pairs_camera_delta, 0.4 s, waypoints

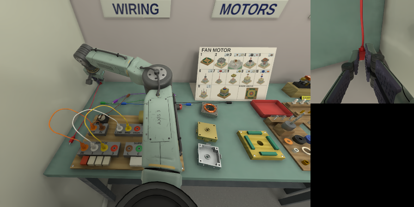R -337 -140 761, -15 28 95, -96 -27 -8, 10. Base. Camera 503, 0 -73 -69

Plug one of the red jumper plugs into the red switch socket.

position x=+70 y=-96 z=-85 rotation rx=-0.2 ry=+0.1 rz=-0.1 grip=-10 | base forward=+0 left=+0 turn_left=+0.0
